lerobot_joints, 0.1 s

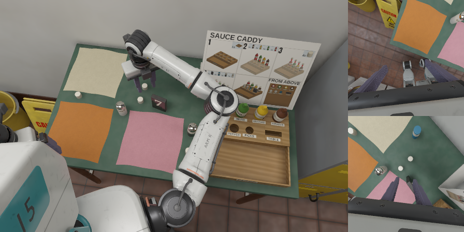R joints 96 50 -85 87 -87 100 -146, 514 -303 968, 1 -1 -100, 5 -100 1, 46. L joints 113 35 -87 115 -66 96 -98, 355 113 1032, 0 0 -100, 0 -100 0, 128. Torso joints 323. Base. Camera 13 -212 1838, 36 -15 -92, -36 -93 1
{"right_j1.pos": 96.4, "right_j2.pos": 49.7, "right_j3.pos": -85.0, "right_j4.pos": 86.6, "right_j5.pos": -87.2, "right_j6.pos": 99.8, "right_j7.pos": -145.9, "right_grip.pos": 36, "left_j1.pos": 112.7, "left_j2.pos": 35.5, "left_j3.pos": -87.2, "left_j4.pos": 115.3, "left_j5.pos": -66.4, "left_j6.pos": 96.3, "left_j7.pos": -98.4, "left_grip.pos": 100, "t1.pos": 322.5, "forward.pos": 0.0, "left.pos": 0.0, "turn_left.pos": 0.0}

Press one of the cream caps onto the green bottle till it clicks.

{"right_j1.pos": 94.0, "right_j2.pos": 44.6, "right_j3.pos": -85.5, "right_j4.pos": 82.5, "right_j5.pos": -88.2, "right_j6.pos": 97.6, "right_j7.pos": -150.7, "right_grip.pos": 36, "left_j1.pos": 112.7, "left_j2.pos": 35.5, "left_j3.pos": -87.2, "left_j4.pos": 115.3, "left_j5.pos": -66.3, "left_j6.pos": 96.3, "left_j7.pos": -98.4, "left_grip.pos": 100, "t1.pos": 322.4, "forward.pos": -0.2, "left.pos": 0.0, "turn_left.pos": 0.0}
